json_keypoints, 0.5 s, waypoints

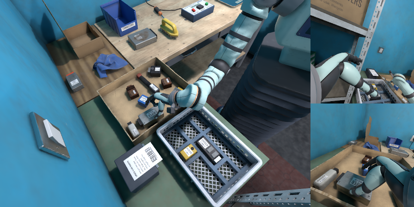R 496 -450 971, 49 -32 -81, -45 -89 8, 41, tips 13 2 105, 13 76 106, 5 37 62. L 488 73 1205, -17 -92 -37, -95 25 -18, 81, tips 13 10 103, 18 -89 104, 3 -89 105. Base. Camera 740 -234 1525, -42 -33 -84, -52 85 -7
{"right": {"points": [436.8, -411.1, 1068.3, 509.9, -422.2, 968.8, 482.5, -477.0, 973.9], "thumb": [12.5, 2.2, 104.6], "index": [12.6, 75.9, 105.5], "middle": [5.2, 36.7, 62.1]}, "left": {"points": [508.6, 183.2, 1249.1, 440.5, 85.8, 1196.0, 536.3, 60.9, 1214.2], "thumb": [12.7, 10.3, 103.3], "index": [17.8, -89.0, 104.3], "middle": [3.4, -89.5, 105.3]}, "base": [0.0, 0.0, 0.000]}

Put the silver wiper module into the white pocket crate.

{"right": {"points": [442.7, -411.9, 1032.7, 516.9, -422.3, 933.4, 487.6, -481.0, 939.5], "thumb": [12.5, -0.8, 104.6], "index": [12.6, 79.9, 105.5], "middle": [5.2, 36.7, 62.2]}, "left": {"points": [508.9, 183.4, 1248.9, 440.7, 86.0, 1195.9, 536.5, 61.2, 1214.0]}, "base": [-0.1, 0.0, 0.000]}
